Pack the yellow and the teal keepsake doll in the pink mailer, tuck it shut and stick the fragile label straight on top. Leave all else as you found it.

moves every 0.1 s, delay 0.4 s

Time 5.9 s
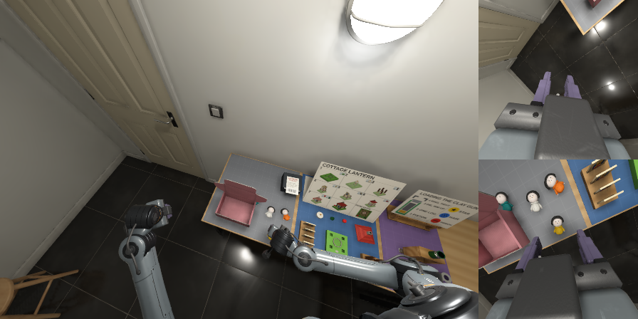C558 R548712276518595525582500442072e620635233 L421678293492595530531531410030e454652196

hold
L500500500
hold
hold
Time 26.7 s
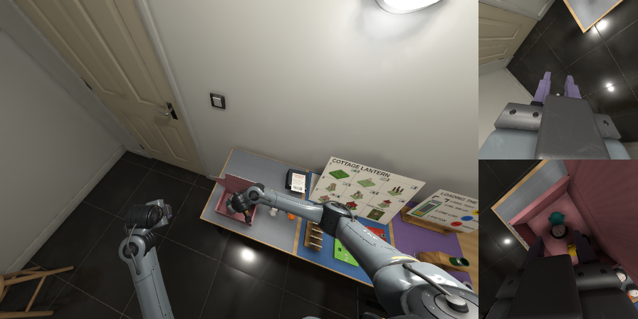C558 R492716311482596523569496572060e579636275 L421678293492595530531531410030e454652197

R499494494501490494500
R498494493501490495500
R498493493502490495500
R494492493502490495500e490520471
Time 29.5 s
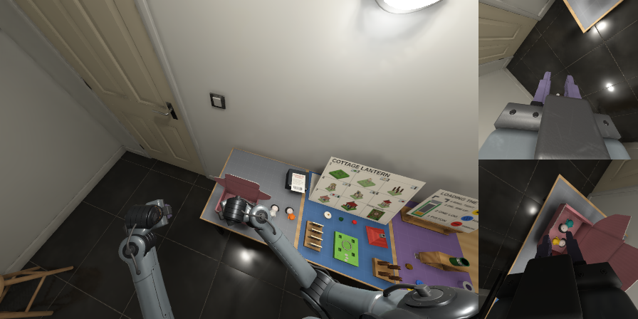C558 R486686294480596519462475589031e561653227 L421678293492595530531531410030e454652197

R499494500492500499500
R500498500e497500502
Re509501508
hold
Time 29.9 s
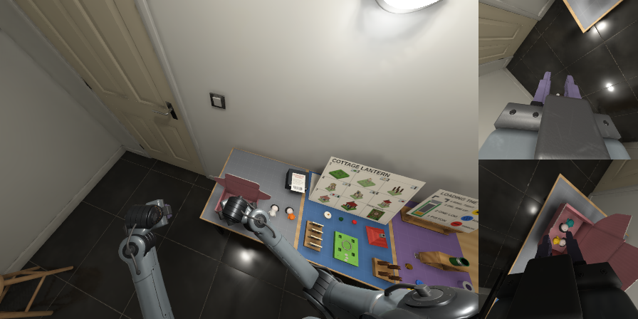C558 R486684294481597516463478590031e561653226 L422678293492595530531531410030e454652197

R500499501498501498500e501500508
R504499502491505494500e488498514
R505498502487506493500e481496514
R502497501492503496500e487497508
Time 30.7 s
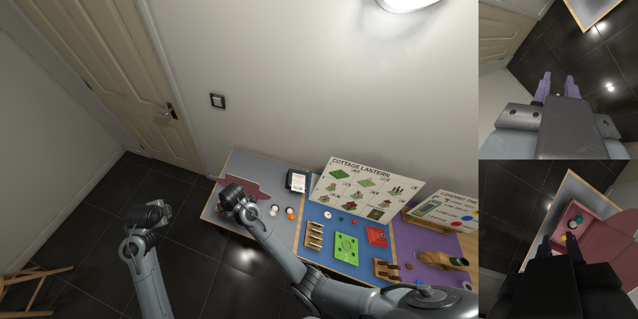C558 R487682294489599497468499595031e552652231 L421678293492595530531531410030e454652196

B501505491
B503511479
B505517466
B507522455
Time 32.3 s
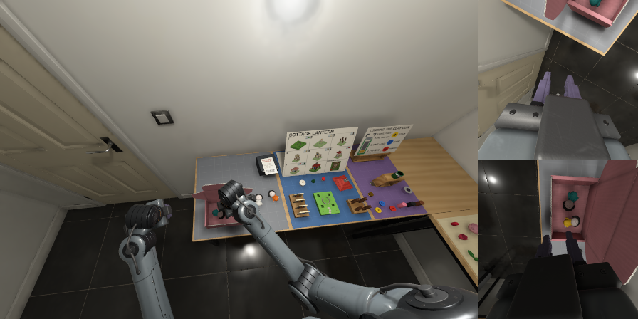C558 R487682294490599497468500595031e551652231 L421678293492595530531531410030e454652197

B503510478
B502505490
hold
hold
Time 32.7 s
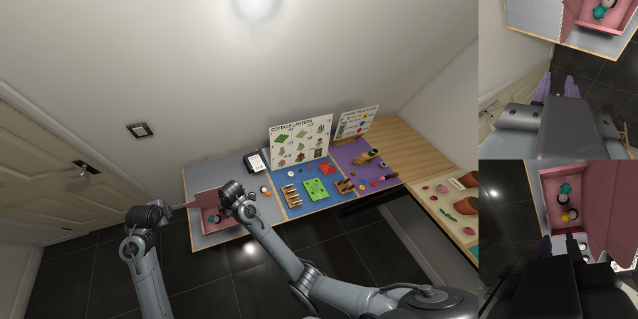C558 R487682294490599497468500595031e552652231 L421678293492595530531531410030e454652197

hold
hold
hold
hold
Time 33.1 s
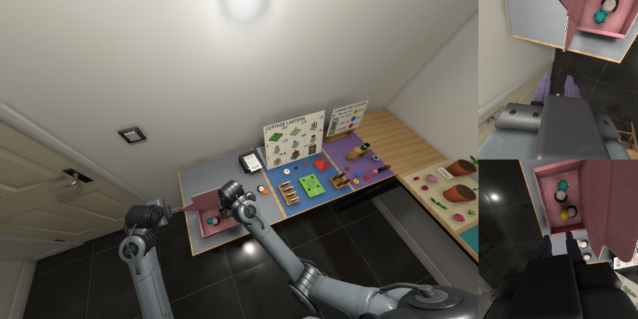C558 R487682294490599497468500595031e552652231 L421678293492595530531531410030e454652197

Le497501497
hold
Le494501495
hold
R510500511 L510504507495500496500e497498512
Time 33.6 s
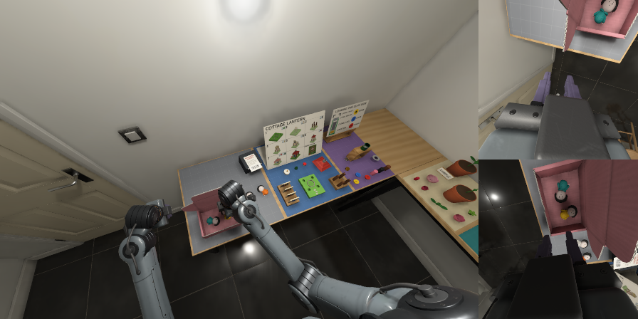C558 R487682294490599497468500595031e551652231 L421678293492595530531531410030e454652196

R525500527 L524508517488500491500e501493534
R528499541 L531508523485501490500
R521499546 L530507521485501490500
R509500544 L521505513488500493500
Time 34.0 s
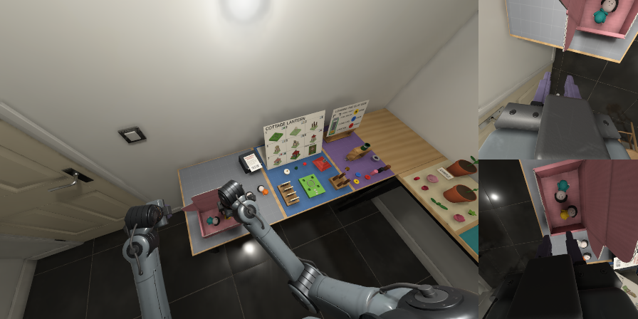C558 R489682296490599497467500595031e552652232 L423679294494596527532527409030e452652197

R501500542 L512502507493500496500
R498500531 L505501502
R498500517
R499500506
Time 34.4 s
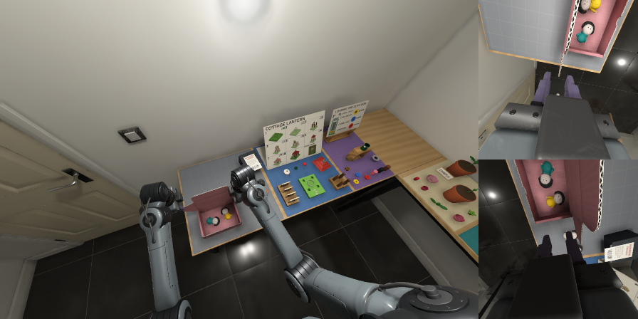C558 R498682315490599496468500595031e548650240 L435682302508600506533503406030e454648214

L500501500
hold
hold
R499507499500500500497 L501506498500500499497
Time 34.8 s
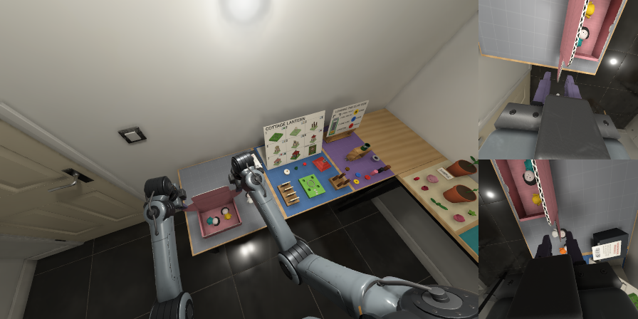C558 R497682324490599496467500595031e545647248 L436682303509599503533500406030e454647216

R498514499500499500494 L502512498500500499495
R498518498 L502517498
R498518499500500500491 L501519500
R499516499 L501516501500500500497
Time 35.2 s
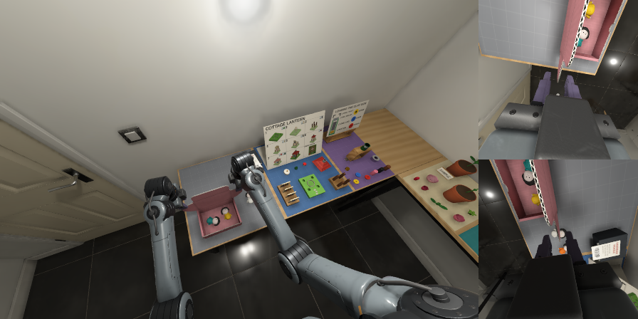C558 R497682324490599497468500595031e545647248 L436683303510599504533500406030e454647216

R499513500500500500485 L501512500500500500481
R499509500 L501508500
R499504500 L501505500
hold
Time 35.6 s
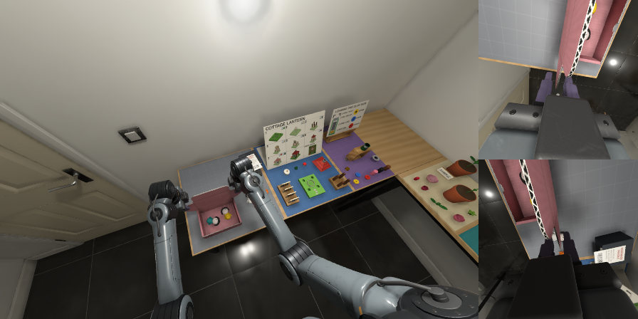C558 R496691323490599496467500594022e545648247 L437691303510599503533500406022e455648214

hold
R501500500 L500501500
hold
hold
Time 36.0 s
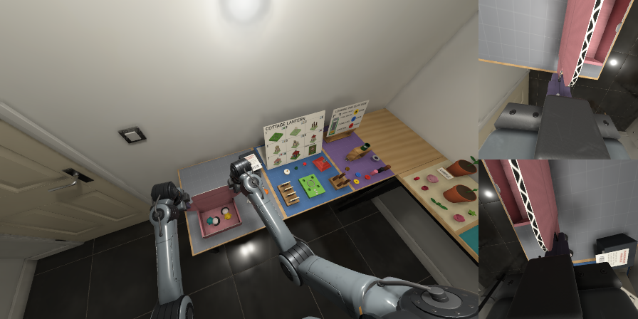C558 R496694323490599496467500594004e546648247 L438693303510599503533500406003e455648214

hold
R500500499500505500500 L501501499500494501500
R500500497500512499500 L501502498500488501500
R501500495500517499500 L503502496500482500500
R502500494500522500497 L504501494500478500500
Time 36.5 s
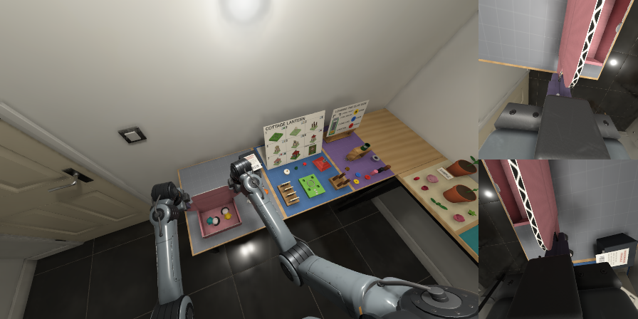C558 R496694323490599496467500594004e546648246 L438693303510599503533500406003e455648214

R501500492501525501500 L505501494500475500500
R500500492501527500500 L505501494501472500500
R498500491500529500508 L507501494501471500500
R498500491500530501500 L507501494501470500500
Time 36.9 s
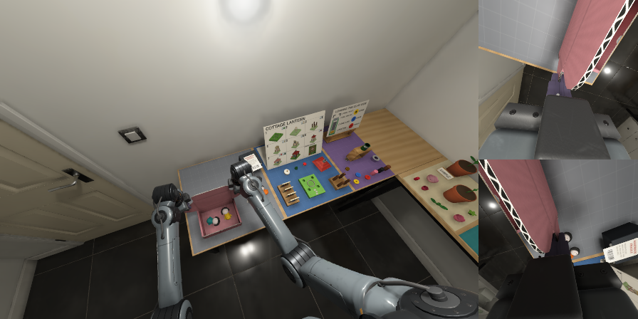C558 R497694321490600499491500600005e548649245 L439693301508599506556500417003e454649210

R497500491501530501500 L508501495501469500500
R496501491501530501500 L509501496501469500500
R495501492501530501500 L509501497502470499500
R494501492501530502500 L509501497503470499500
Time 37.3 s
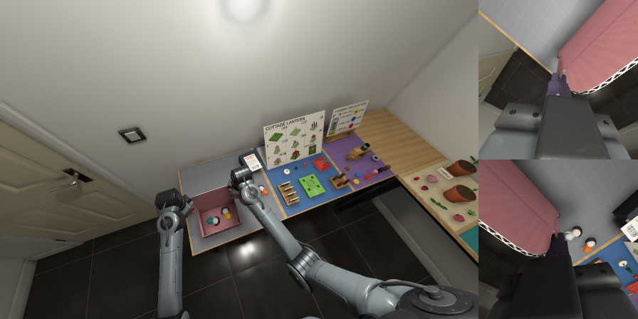C558 R496693318490599504529499596002e552650243 L441693299505599509582501443003e453650206

R494502491502530502500 L510502497503470500500
R493502491502529502500 L510502497503471500500
R493502493502526503500 L509502498504473499500
R494502493503523503500 L508502498505477499500
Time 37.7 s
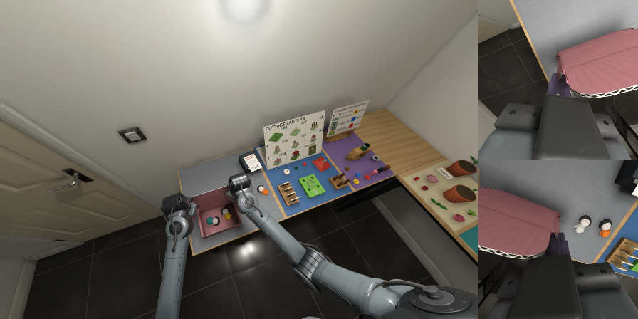C558 R495694315491599511569498572003e557651242 L444694297500599513599502487003e450651201

R498505490508516504500 L507505494509485501500
R501507487513508506500 L507507490514492504500
R504510484516502507500e523505474 L507510485517497505500e501504460
R505512485518499507500 L506512485519501506500e507503454
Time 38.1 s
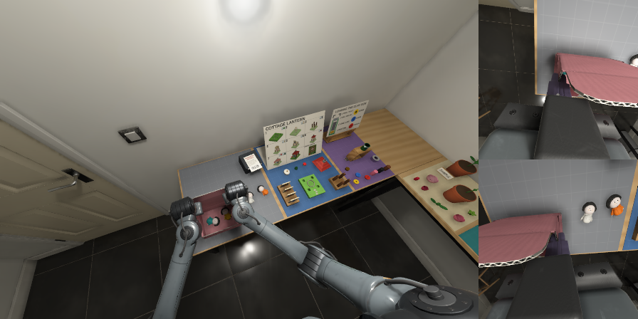C558 R492694312493598518593500537003e561651244 L448694296494598518595501530003e445652199

R505513486520498506500 L506514485520502508500e507500452
R505514486522498506500 L505515486521502509500e503496454
R505516487522498507500 L505516487521502509500e499494460
R504517488521498507500 L505517488521502508500
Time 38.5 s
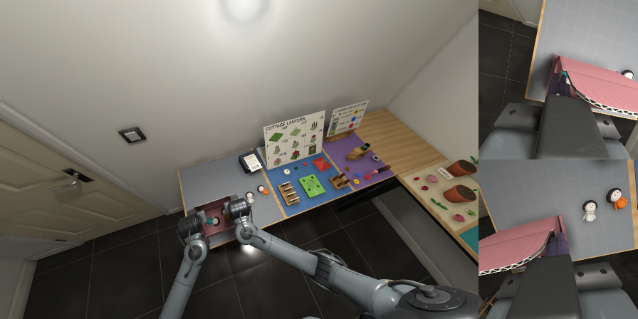C558 R493698306486589543596503526003e572653235 L451698291484590542592498540003e443653183

R503517490521498507500 L504517490520501508500
R502516492519499506500 L503516493518501508515
R502514494516499505500 L502514495515501507500
R501511496512499504500 L501511496512501505500
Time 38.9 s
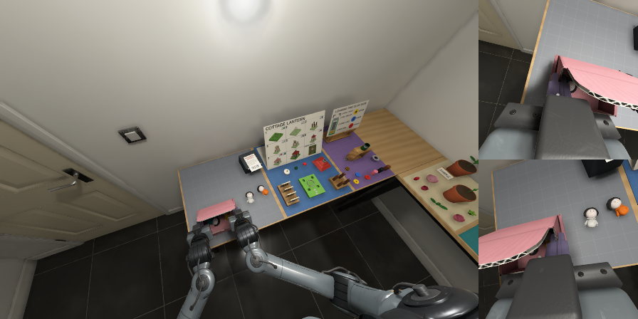C558 R495704300478572566596503529003e581652227 L452704285476572565593497538003e443652169

R500506498507499502500 L502507498507501503500
hold
hold
hold
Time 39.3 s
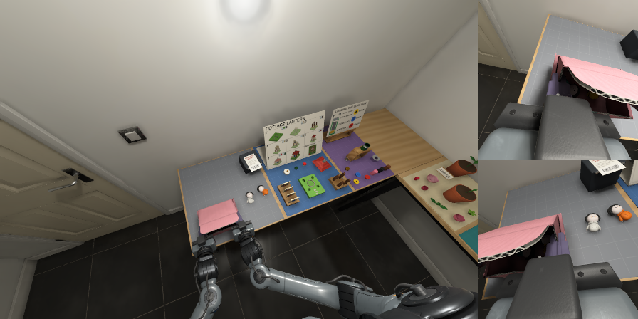C558 R497710297472550582595503531003e584652221 L453710282470550581593497536004e443650162

L499500500
hold
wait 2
L503489485499501500500
L503477473498502501497
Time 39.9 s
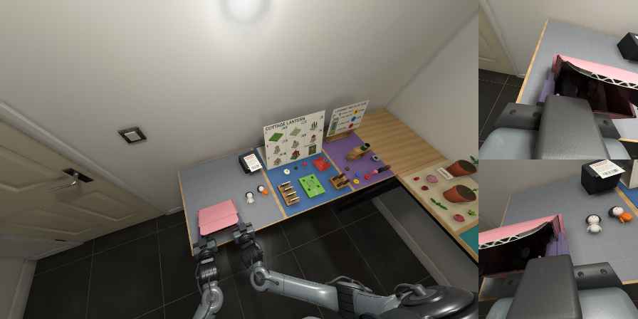C558 R497711297471546584595502532003e583652221 L454711282470547583594498535018e444650162

L489471480493507505500
L472466496489513509500
L464464506487515510495
L466466510486516510494e444483507
L473472521485519511500
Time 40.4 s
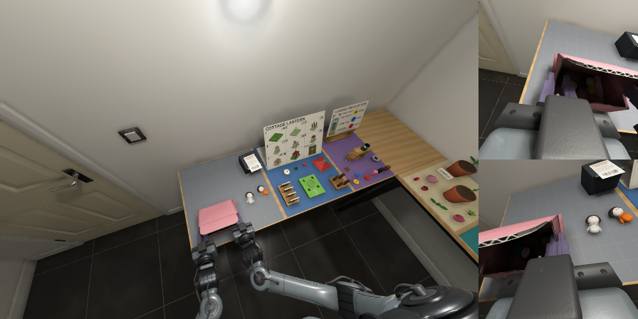C558 R497711297471546584595502532004e583652221 L455707276471548583594499534018e442648156

L479479533486521511500e451486534
L488489543487521510500e467494545
L496499548488520509500
L504505550489519507500
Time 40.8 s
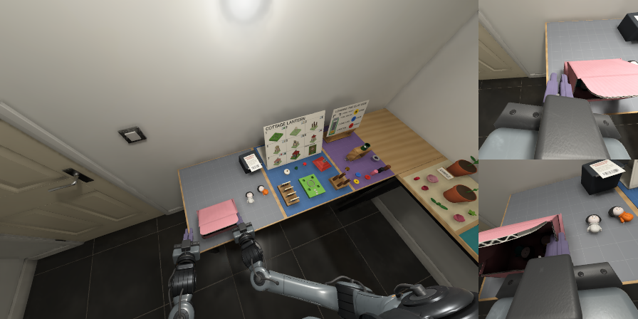C558 R497711297471546584595502532004e583652221 L440690278483562577598519507008e414640157

L507508550489519506492
L511512549489520507500
L517517545489521507500
L526524535489524506500
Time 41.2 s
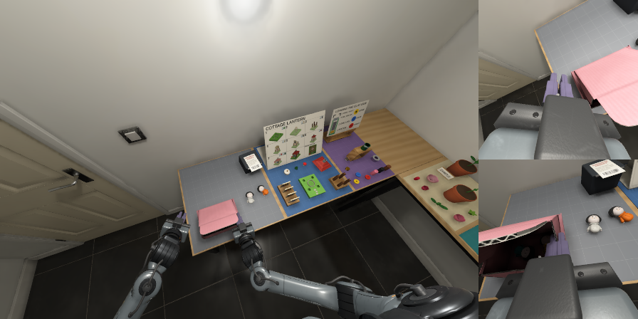C558 R497711297471546584595502532004e583652221 L436686297494574567590533472008e407641179

L533531523490525505500
L537536510492524504500
L538538501493522504500
L536539496493520503500
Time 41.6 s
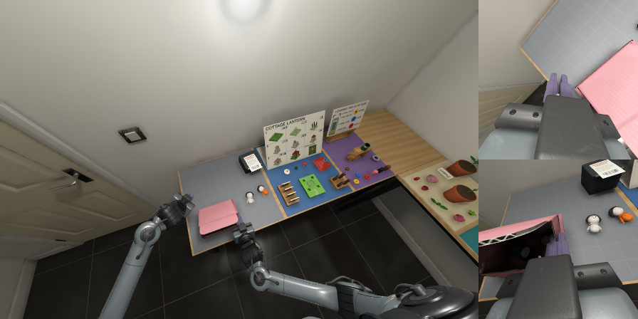C558 R497711297471546584595502532004e583652221 L440691316503583556576535445004e413642201

L533538495494518502500
L522535495497512502500
R500501500500500500514 L510530495499504501500
L503518492
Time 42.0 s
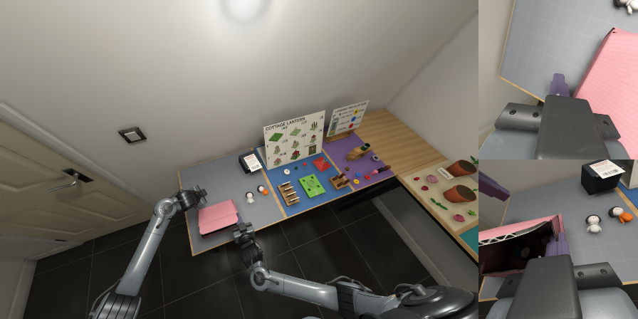C558 R497711297471546584595502531004e583652221 L458709322516590539544529415000e423638222

R500500499 L503505491
R502497494 L502500494
R505493487
R508485476499500500500
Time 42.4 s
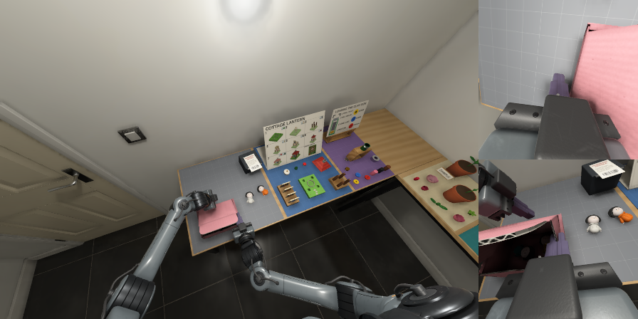C558 R497711297471546584595502532004e583652221 L466723320519593533531526409000e428638226

R508477466498499500492
R501470464495496497500e517494486
R492465468492493495488e512496491
R483462474490491494500e500499492
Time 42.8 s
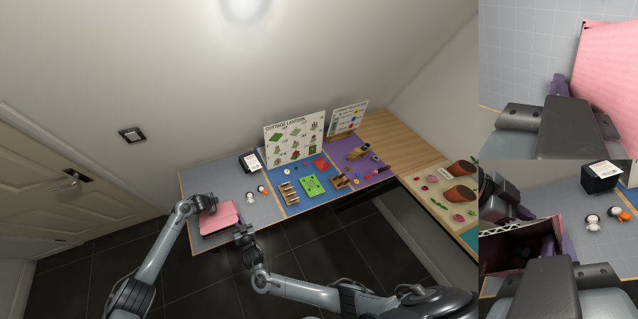C558 R498710294471546584595502531018e585651219 L467723318519593533531526409000e428639225

R477463478489490493493
R471469488490491494500
R467476496491492495500
R474485501494495497500
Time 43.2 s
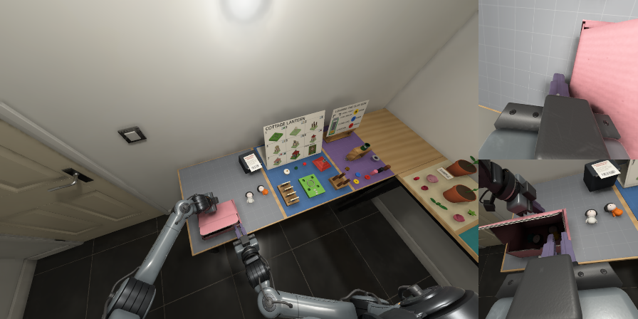C558 R498697280468554578593501537007e592649213 L467723318519593532531526409000e428639225

R486492501497497499500
R496497500498499499500
hold
R499500500500500500500
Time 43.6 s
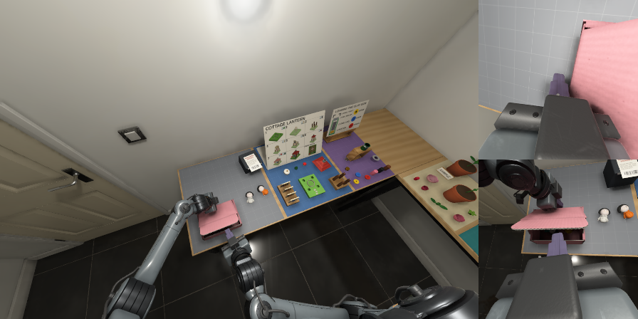C558 R484682274463569562586500551000e578651210 L467723318519593533532526409000e428639225

R500501500
hold
R497500506501499500500
R494500512 L500501500
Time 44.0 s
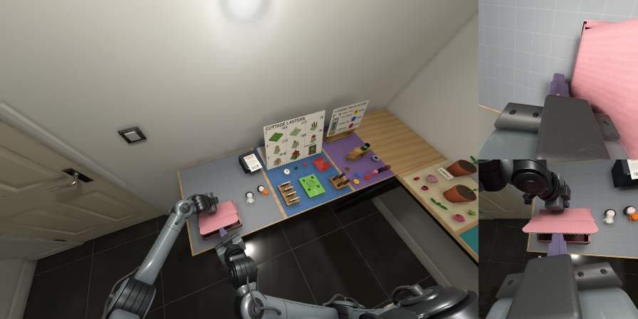C558 R482681274463571560586501552000e576651210 L467723318519593533532526409000e428639225

R495504509 L500502500501500499500
R497510500
R500516496
R500521497
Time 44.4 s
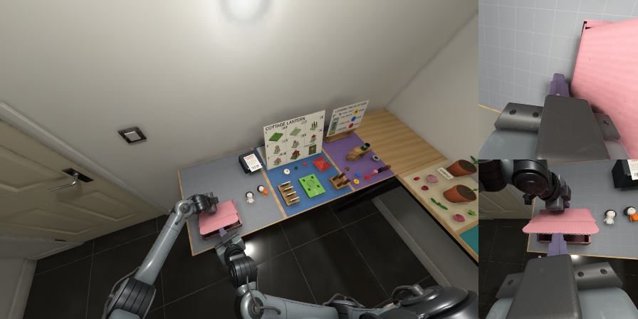C558 R481681276463570560585500553000e575652212 L467723318519593533532526409000e428639225

R500525496e510499505
R502528495
R502530498
R501531501
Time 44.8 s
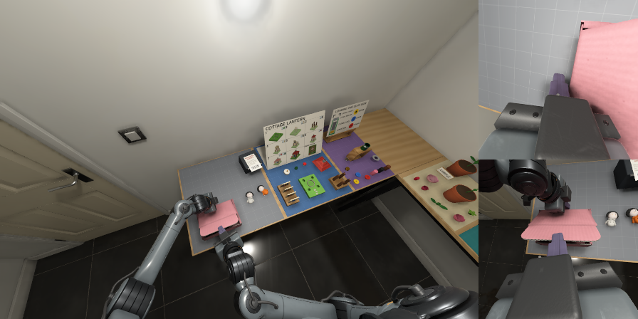C558 R480686276463570560585500552000e577652212 L466724318520592533531526409000e427639225

R499529505
R498526509
R498521512 L502504498
R498517514 L501506499
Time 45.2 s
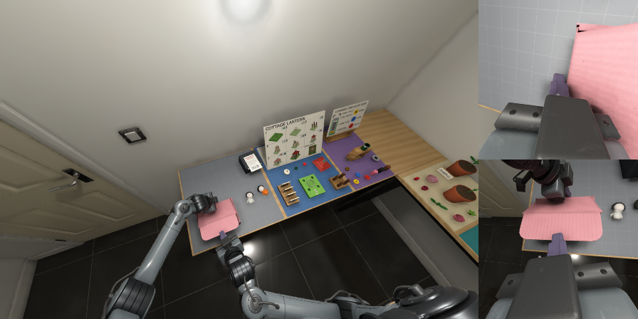C558 R481696273463571560585500553000e580651212 L466723318520592534532527409000e427639225

R498514514 L501508499
R498512513 L501509500
R497510512 L501510500
R497508511 L501511500
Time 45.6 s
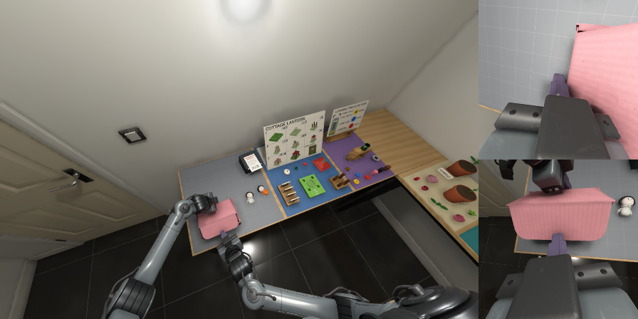C558 R480707277463570560585500553000e579652215 L466724318520592533532526409000e428639225

R498507507 L500513500
R500508502 L500514501
R501509498 L499513501
R502510495 L500511501
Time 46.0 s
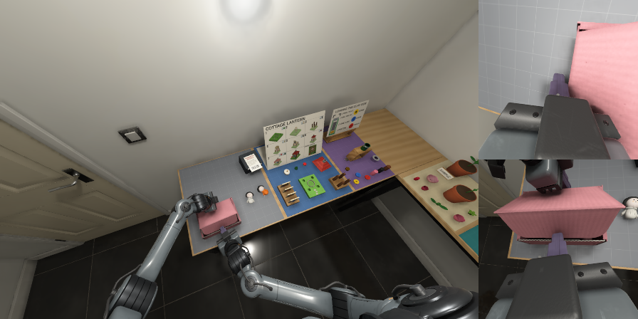C558 R479712281463571560585500553000e577652218 L466725319520592533532525409000e429638227

R502505493 L500510500
R503500491 L500509500
R505495486 L500508499
R507493482 L500507500
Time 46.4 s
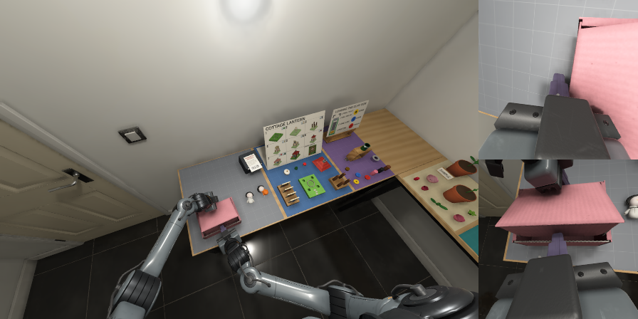C558 R479716282463571560585500552000e576653218 L466729320520593532532525408000e431637229

R504495487
L500505499
R500499499
hold
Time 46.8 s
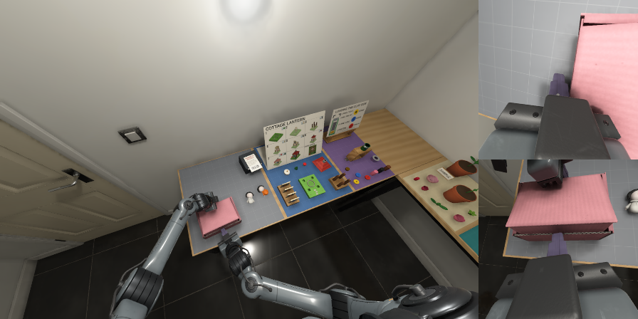C558 R480717278463570560585500552000e578652216 L466731321520593532532525409000e433637230

R502500501501499499510 L500502499
R517501509505495495507e518499512 L499485497502499500500
R535501518511490491510 L498465494502496500500
R545501525514487489500 L499455491501495499500
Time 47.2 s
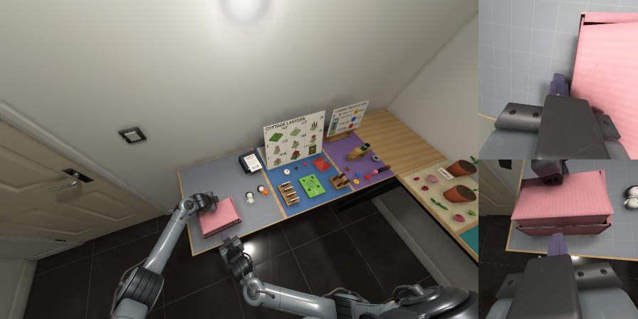C558 R481715274463570561585500552000e580652214 L466731321520593532532525409000e433637231

R543500527514487488511 L502456485500496499500
R538500532514487487500 L507467473
R534501536514488487513 L513480461500499500500
R529502541515489486500 L517488455
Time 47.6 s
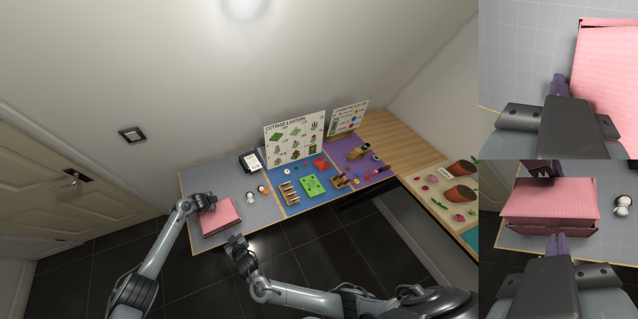C558 R492715280463567564578486560004e592650221 L465721319518592534535526410000e426639223

R523502545514490485503e509493529 L517491455
R518500548514491485500e505494530 L514500462
R517500548514491486503 L511510471
R517501548514491486500 L507518482
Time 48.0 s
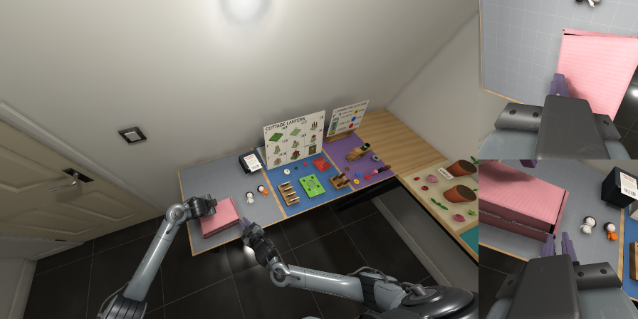C558 R508715295462560571560457568017e603645231 L469708306517592535538526411000e422644209

R517501548514491485503 L504522493
R516500549513491485500 L501522498
R516500547513491486503 L500518498
R517501547514491486500 L500510498
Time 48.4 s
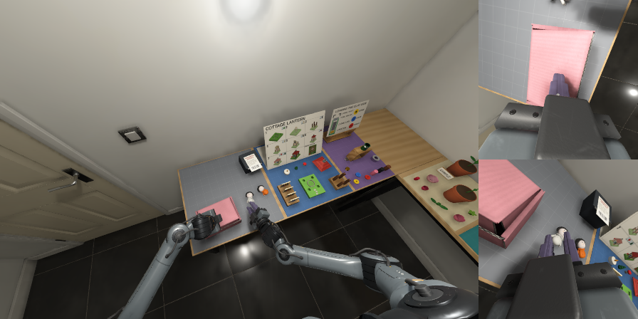C558 R516716313464553577540434564023e605643241 L474709291517592534538526411000e420645200

R517501546513491485503 L500504499
R515500543512491486500
R513500539511492488500
R509501526508495492500
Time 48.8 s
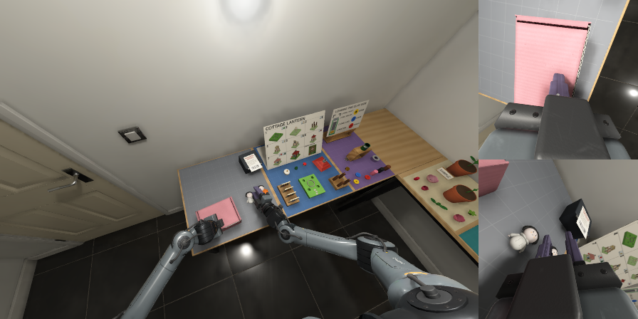C558 R523716335464544582515416552029e604641252 L475717289517592535538526411000e419645199

R505500513504497496500
R502501504
R501500501
hold
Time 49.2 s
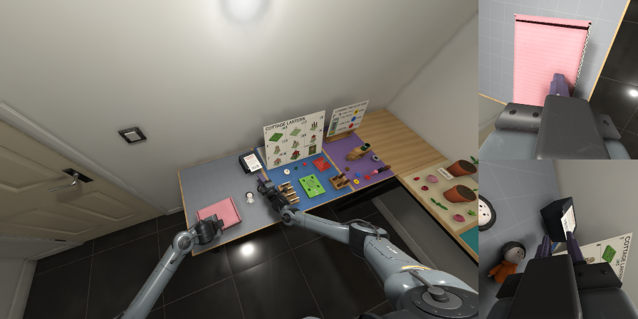C558 R530716354461536585490407535032e599639261 L475717289517592535538526411000e419645199

hold
hold
hold
R495503511 L499493499
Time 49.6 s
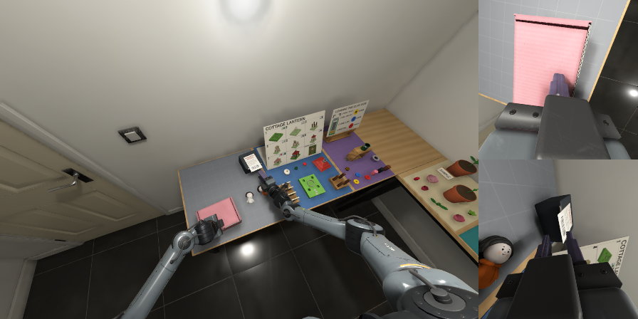C558 R531716358460534585486406531032e598639263 L475717289517592535538526411000e419645199

R490506522501500499497 L496483501
R487503525501501499497 L484480510
R489501521 L473483516
R494496515 L468486519
R497492508500500500471 L467488519
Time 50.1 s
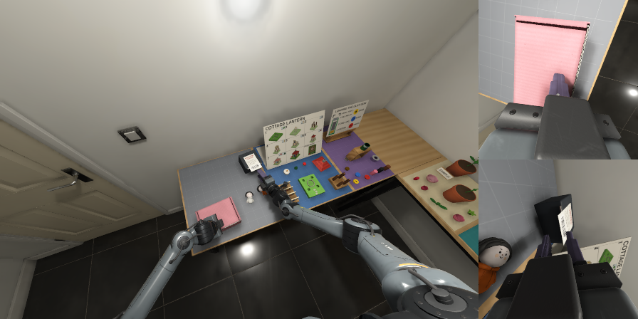C558 R530717363460534585485406531032e592639265 L474714289517592534538526411000e419645199

R499494503 L469489518
L472491516
L481494510
L490497505
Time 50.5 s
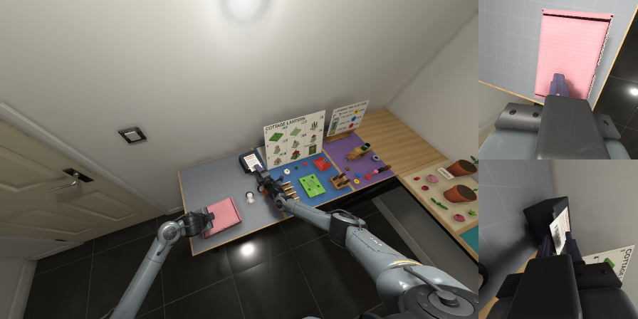C558 R526716369461534586485406531023e587640268 L463708296517592534538526411000e417644202

L496499502
hold
hold
hold
